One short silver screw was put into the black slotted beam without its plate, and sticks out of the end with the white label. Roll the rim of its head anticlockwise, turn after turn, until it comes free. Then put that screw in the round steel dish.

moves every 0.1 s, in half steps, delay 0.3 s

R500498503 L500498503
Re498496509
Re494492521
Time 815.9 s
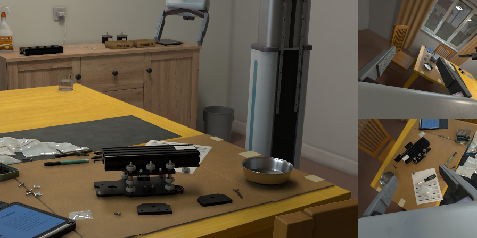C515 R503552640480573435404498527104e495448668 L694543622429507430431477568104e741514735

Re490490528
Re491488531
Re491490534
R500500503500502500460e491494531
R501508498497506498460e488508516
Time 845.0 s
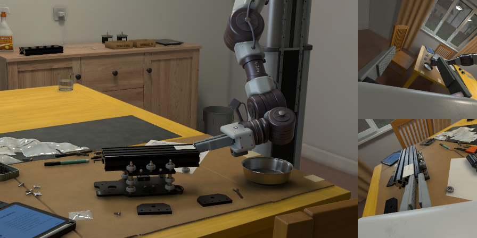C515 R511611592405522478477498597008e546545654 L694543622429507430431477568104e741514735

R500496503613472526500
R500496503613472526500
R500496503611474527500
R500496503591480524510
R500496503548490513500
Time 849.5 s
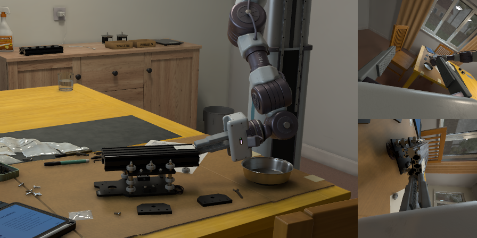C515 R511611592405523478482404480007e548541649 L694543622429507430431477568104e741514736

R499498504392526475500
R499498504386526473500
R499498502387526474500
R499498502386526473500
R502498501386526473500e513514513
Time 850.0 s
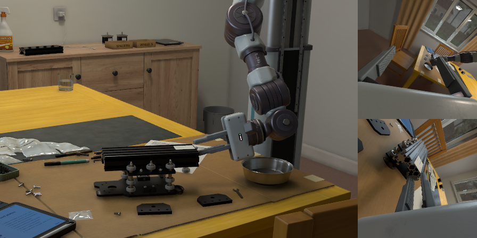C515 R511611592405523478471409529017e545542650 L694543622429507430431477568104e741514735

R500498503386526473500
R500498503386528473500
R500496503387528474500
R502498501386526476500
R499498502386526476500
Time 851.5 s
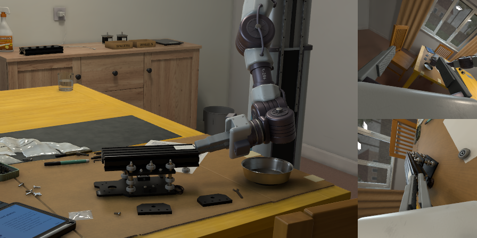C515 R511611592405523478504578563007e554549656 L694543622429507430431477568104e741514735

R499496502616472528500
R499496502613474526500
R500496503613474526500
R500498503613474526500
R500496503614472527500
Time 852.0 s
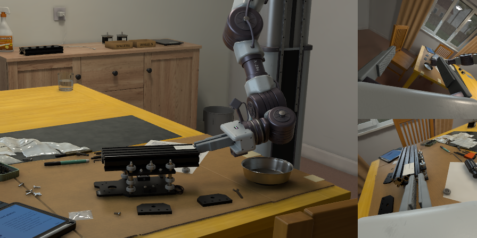C515 R511611592405522477474488596008e545544654 L694543622429507430431477568104e741514735

R500496503611474527500
R500496503611474527500e516496487
R500496503607476526510
R500496503573482517500
R500496503525494504500
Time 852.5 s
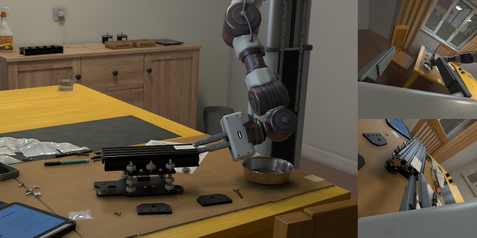C515 R511611592405523478471410533007e545542651 L694543622429507430431477568104e741514735

R499498504462508490500
R499498502417520480500
R498498503392526475500
R500498503386528473500
R500500503386526473500
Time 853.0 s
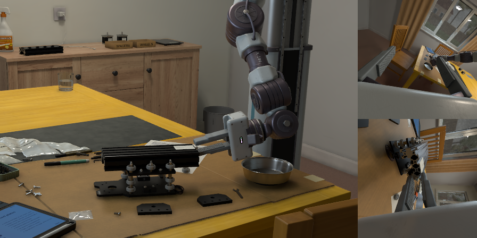C515 R512611592405523478479403492017e546541649 L694543622429507430431477568104e741514735

R502498501387526474500
R500498503386526473500
R500498503387526474500e521516512
R499498502386526473500
R500498503386526473500
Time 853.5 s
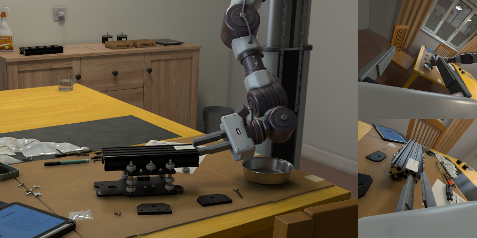C515 R511611592405523478468438572017e544543652 L694543622429507430431477568104e741514735

R500496503387528474500
R500498503387528474500
R502496501387526474500
R500498503392524475490
R500496503428516484500
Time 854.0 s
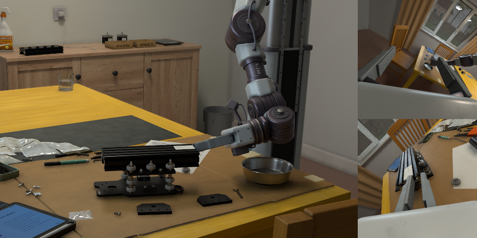C515 R511611592405523478490543590017e549547655 L694543622429507430431477568104e741514735

R500498503475506496500
R499496502537492509500
R499496502583480520500
R499496502608474525497
R499498502614472527505
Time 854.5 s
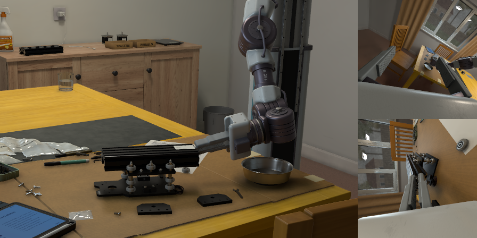C515 R511611592405523478512591540008e557550657 L694543622429507430431477568104e741514735

R499496502616472528500
R499496502614472527500
R499496502614474527500
R499498502614474527500
R499498502613474526500
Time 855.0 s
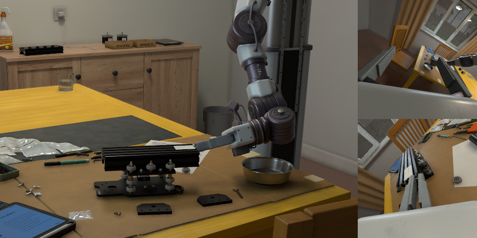C515 R511611592405523478488538592007e548546655 L694543622429507430431477568104e741514735

R500498503613474526500
R500498503613474526500
R500496503613472526500
R500496503613472526500
R498496503608474525500e518494487
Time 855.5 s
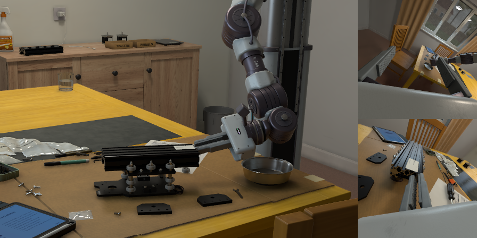C515 R511611592405522478469433568007e545543652 L694543622429507430431477568104e741514735

R499496504573484517500
R499496504531494509500
hold
hold
hold
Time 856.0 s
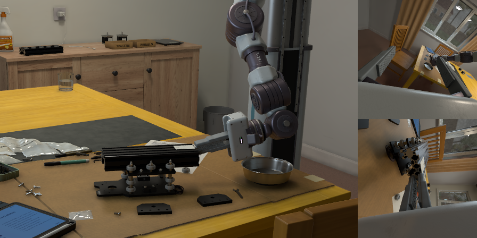C515 R511611592405523478480403483007e546541649 L694543622429507430431477568104e741514735

R500496503497500500510
R500496503490502497500
R500496503453510488500
R500498503414520480500
R499498502390526474500
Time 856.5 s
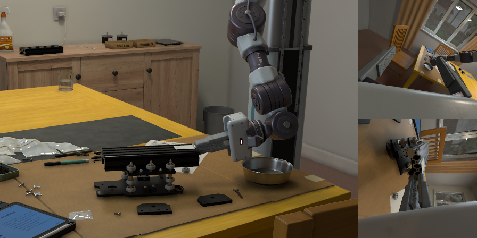C515 R511611592405522478482404481007e547541649 L694543622429507430431477568104e741514735

R499498502386528473500
R499498502386528473500
R500498503387526474500
R500496503387526474500
R500498503387526474500e521516512
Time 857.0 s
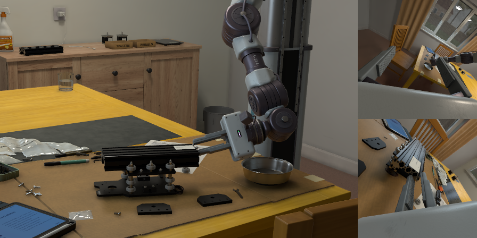C515 R511611592405523478469425559017e544542651 L694543622429507430431477568104e741514735

R500498503387526474500
R500498503387526474500
R499496502386526473500
R502498501386528473500
R500496503387528474500
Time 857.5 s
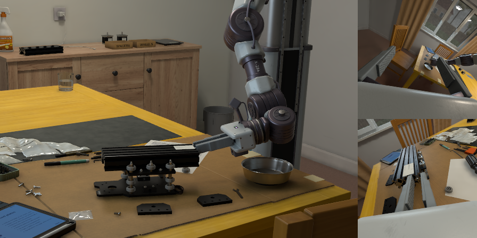C515 R511611592405523478479505598017e546545654 L694543622429507430431477568104e741514735

R500498503393526477490
R500496503432516486500
R500498503482504496500
R500496503543490511500
R499496502586478520500
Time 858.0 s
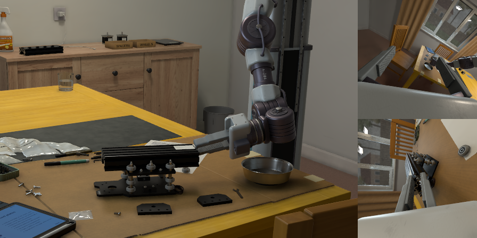C515 R511611592405523478511589543015e555549657 L694543622429507430431477568104e741514735

R499496502610474526500
R499496502614472527497
R499496502616472528506
R499496502614472527500
R499496502613474526500
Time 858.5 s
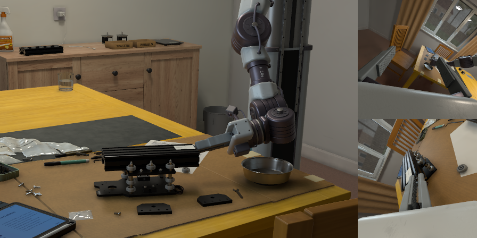C515 R512611593405522478494555584007e552548656 L694543622429507430431477568104e741514735

R499496502613474526500
R500498503613474526500
R500498503611474527500
R500496503611474527500
R500496503614472527500
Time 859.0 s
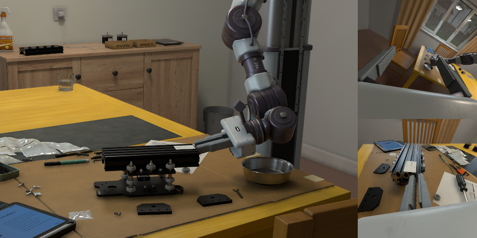C515 R511611592405523478470457585007e545544653 L694543622429507430431477568104e741514735

R500496503613474526500e509494489
R499496504605476525510
R499496504567484515500
R500496503518496504500
R500498503457510489500
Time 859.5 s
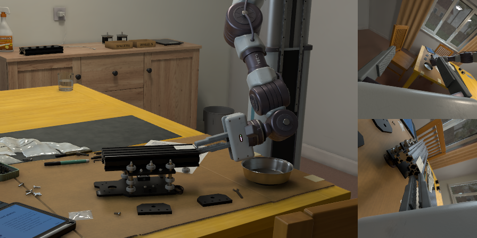C515 R512611592405523478476403502007e545541650 L694543622429507430431477568104e741514735

R502498501414522480500
R499498502390526474500
R499498502386526473500
R499498504386526473500
R500498503386528473500
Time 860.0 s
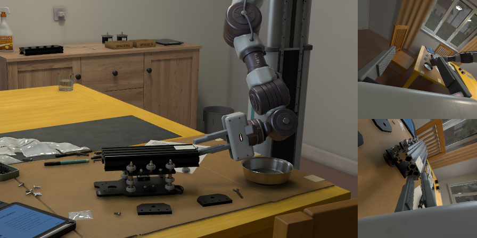C515 R512611592405523478473406521017e545541650 L694543622429507430431477568104e741514735

R500498503387528474500
R500498503386528476500
R500498503387526474500e530518511
R500498503386526473500
R499498502387526474500
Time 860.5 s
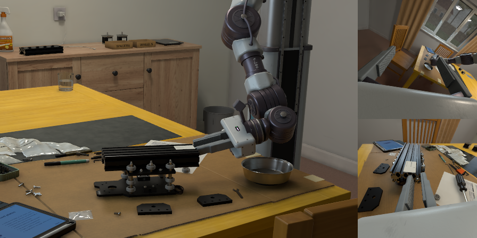C515 R511611592405523478473475593017e544544653 L694543622429507430431477568104e741514735

R502498501385526475500
R502496501387526474500
R500496503396524476490
R498496503433516485500
R500498503482504496500
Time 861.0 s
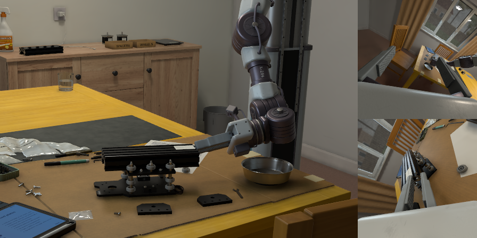C515 R512611592405523478500569572017e552548656 L694543622429507430431477568104e741514735

R499498502541490510500
R500496500586480520500
R499496502610474526500
R500496500614472527497
R499498502614472527505
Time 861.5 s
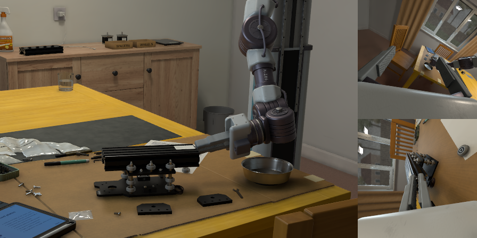C515 R511611593405523478509586549008e557550657 L694543622429507430431477568104e741514735

R499496502614472527500
R500496503616472528500
R499498502614472527500
R499498502614474527500
R500498503613474526500
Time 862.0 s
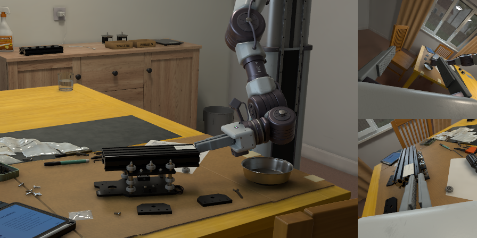C515 R512611592405522478476497597007e547545654 L694543622429507430431477568104e741514735

R500498503613474526500
R499496504614474527500
R499496504614474527500
R499496504605476525500e516496487
R500496503567484515500
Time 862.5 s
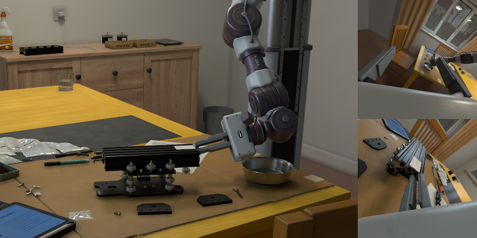C515 R512611592405522478469419550007e545542652 L694543622429507430431477568104e741514735

R500496503528494507500
hold
hold
hold
R499496502497500500510
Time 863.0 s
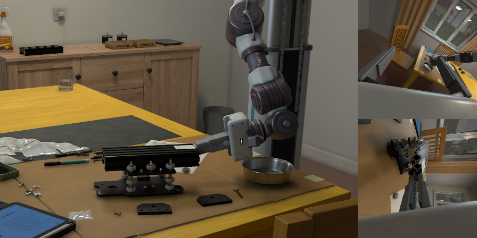C515 R512611592405523478481404480007e546541649 L694543622429507430431477568104e741514735

R499496502488502498500
R500496503452510490500
R502498504414520480500
R499498504392526475500
R499498502387526474500
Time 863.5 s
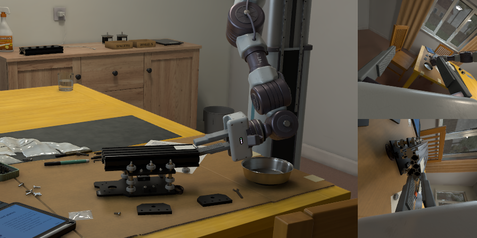C515 R511611592405522478480403486017e547541649 L694543622429507430431477568104e741514735

R499498502386526473500
R500498503386526473500
R500498503387526474500
R500498503387526474500e524516511
R499498502387526474500
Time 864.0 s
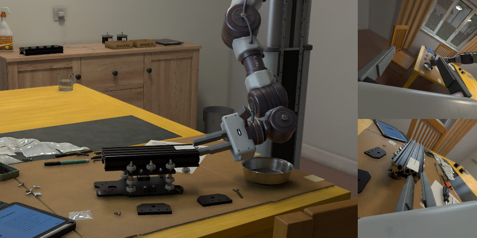C515 R512611592405522478469432566017e544543652 L694543622429507430431477568104e741514735

R500498503386526473500
R500496503387526474500
R502496501387526474500
R499496502387526474500
R500498503395526475490
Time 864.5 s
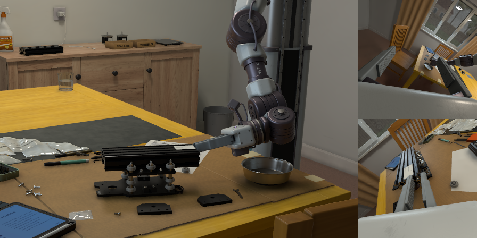C515 R511611592405523478484526595017e548546655 L694543622429507430431477568104e741514735

R500498503433516485500
R502498501482504496500
R500496503541490510500
R499496502586480520500
R499496502610474526500
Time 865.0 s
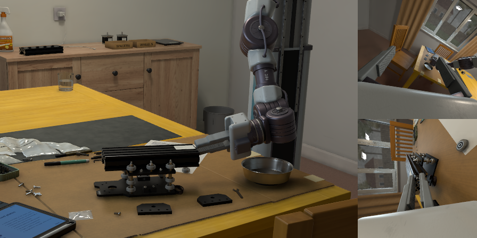C515 R512611592405523478512591540009e557550657 L694543622429507430431477568104e741514735

R499496502614472527497
R499496502614472527506
R499496502613472526500
R499496502614472527500
R500496503613474526500
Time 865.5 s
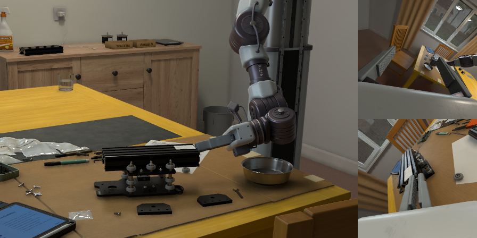C515 R512611592405523478490545589007e550547655 L694543622429507430431477568104e741514735

R500496503614474527500
R500496503613474526500
R500496503610472526500
R500496503611472527500
R500496503611474527500
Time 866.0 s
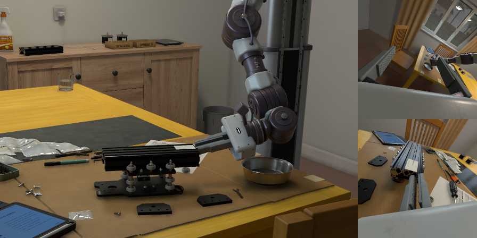C515 R512611592405522478469439573007e545543653 L694543622429507430431477568104e741514735

R500496503605476525510e520496488
R500496503567486515500
R499496504519496505500
R500498503459510490500
R500498503414520480500
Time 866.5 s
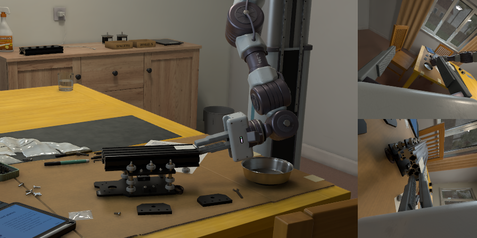C515 R512611592405522478480403486013e546541650 L694543622429507430431477568104e741514735

R499498502390526474500
R499498502384526472500
R500498503386526473500
R500498503387526474500
R500498503387528474500
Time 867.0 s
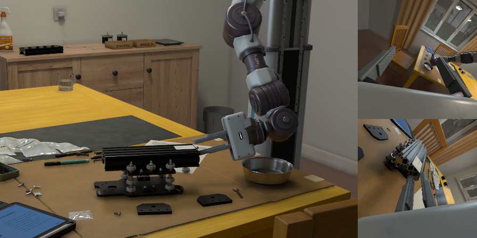C515 R512611592405523478470414541017e545542651 L694543622429507430431477568104e741514735

R499498502386528473500
R500498503386526473500e528520512
R500498503387526474500
R500498503385526475500
R500496503385528475500
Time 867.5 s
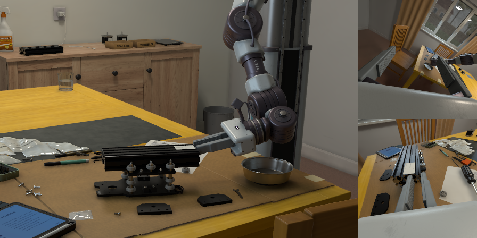C515 R512611592405523478477495597017e546544653 L694543622429507430431477568104e741514735

R500498503387526474500
R500496503395524475490
R500498503433516485500
R500496503482504496500
R500498500543490511500
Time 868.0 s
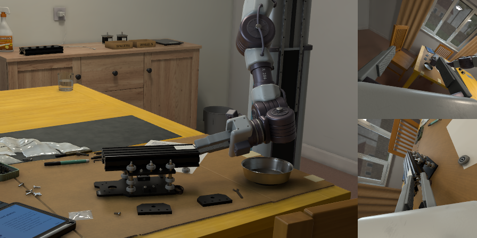C515 R512611592405523478506582557017e555549657 L694543622429507430431477568104e741514735

R499496502586480520500
R499496502610474526500
R499496502614472527497
R499496502614472527505
R499496502614472527500
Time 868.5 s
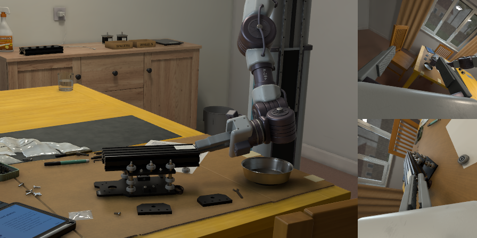C515 R512611593405523478500570572008e556549657 L694543622429507430431477568104e741514735

R500496503613474526500
R500496503613474526500
R500496503614474527500
R500496503614472527500
R500496503614472527500
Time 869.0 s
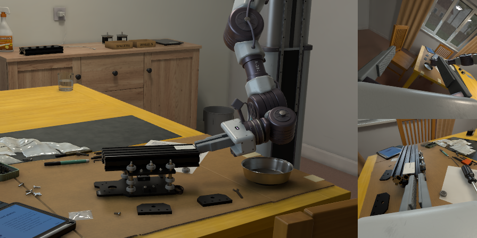C515 R512611592405522478473476593008e546545654 L694543622429507430431477568104e741514735

R500496503613474526500
R500496503611474527500
R500496503605476525500
R500496503569484516500
hold
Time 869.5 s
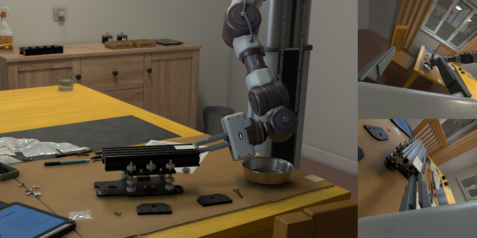C515 R512611592405523478473406522007e545542651 L694543622429507430431477568104e741514735

R500496503504498501500
hold
hold
R500494503497500500510
R500494503488504498500
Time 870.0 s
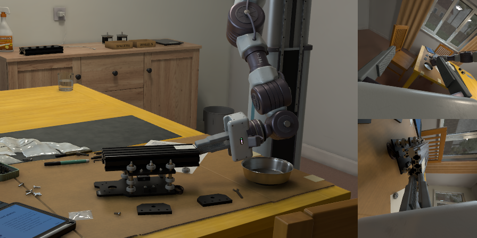C515 R512611592405523478481404480007e547541649 L694543622429507430431477568104e741514735

R500496503452512490500
R500498503414520480500
R499498504392524475500
R499498502386526473500
R499500502386528473500
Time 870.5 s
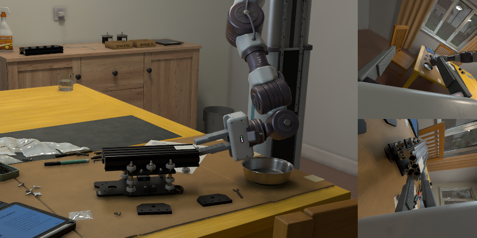C515 R512611592405523478478403493017e546541650 L694543622429507430431477568104e741514735

R502498501386528473500
R500498503386526473500
R500498503387526474500e521518512
R499498502386526473500
R500498503385528475500
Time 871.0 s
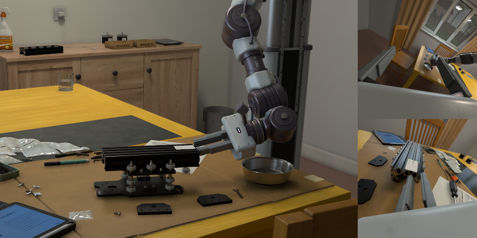C515 R512611592405523478470456585017e545543652 L694543622429507430431477568104e741514735

R499496502385528475500
R503498502387526474500
R500496503387526474500
R500496503395526475490
R500496503433516485500
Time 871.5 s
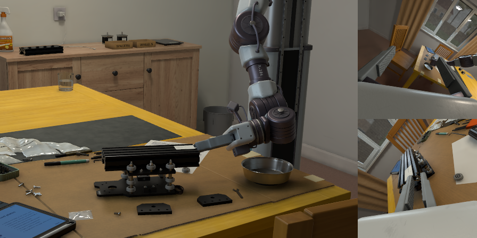C515 R512611592405523478494554584017e550547655 L694543622429507430431477568104e741514735

R500498503481504498500
R499498502543490511500
R499496502586480520500
R499496502610474526500
R499496502614472527497
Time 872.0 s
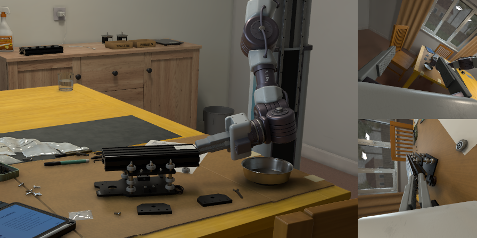C515 R512611593405523478512590541008e558550657 L694543622429507430431477568104e741514735

R499496502617472526506
R499496502615472525500
R499496502614472527500
R499496502613472526500
R499496502614474527500
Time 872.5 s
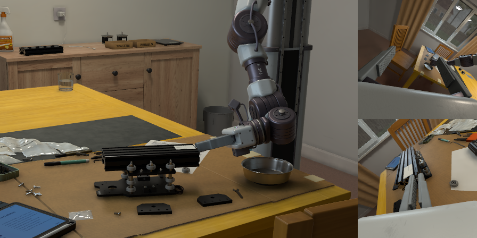C515 R512611593405523478482516597007e549547655 L694543622429507430431477568104e741514735

R500498503611474527500
R500496503611474527500
R500496503613474526500
R500496503613474526500
R499496504605476525510e513496490
